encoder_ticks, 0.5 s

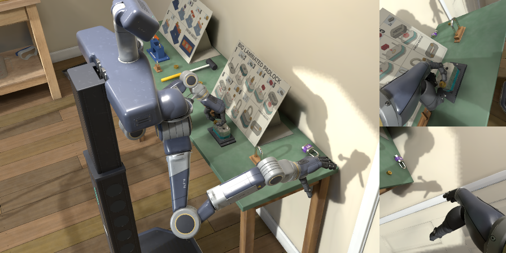R joints 101 43 -79 105 56 -45 -41, 496 -433 183, 50 -29 -82, 84 39 37, 96, tips 15 -12 123, 21 106 124, 4 106 125, -13 107 122, -28 104 102. L joints 57 -3 -54 113 22 -84 -40, 403 131 54, 0 1 -100, -77 64 0, 2, tips 6 -35 106, 29 -58 108, 6 -44 69, -10 -42 62, -22 -40 56. Torso joints 660. Base. Camera -298 -1254 1346, 30 71 -64, 90 -42 -5
3200,2538,1149,3247,2690,1537,1582,96,15,-12,123,21,106,124,4,106,125,-13,107,122,-28,104,102,2691,2019,1434,3338,2298,1098,1592,2,6,-35,106,29,-58,108,6,-44,69,-10,-42,62,-22,-40,56,660,0,0,2048

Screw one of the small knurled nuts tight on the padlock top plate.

3200,2538,1149,3248,2690,1537,1582,96,15,-12,123,21,106,124,4,106,125,-13,107,122,-28,104,102,2691,2019,1433,3338,2298,1098,1592,5,18,-34,105,18,-60,107,6,-45,68,-10,-42,62,-21,-41,55,660,0,0,2048
